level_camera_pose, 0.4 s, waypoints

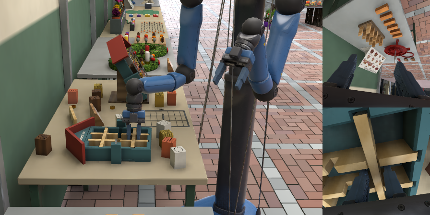R -101 744 1531, 0 97 -26, 100 0 1, 30. L 227 391 1242, -43 71 -56, 79 0 -61, 72. Base. Camera 797, 1 36 93, 100 -2 0
R475686633500597474600500501030 L557598561457571444579500439072 B500500500

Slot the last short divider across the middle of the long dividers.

R474679633499597474600500499030
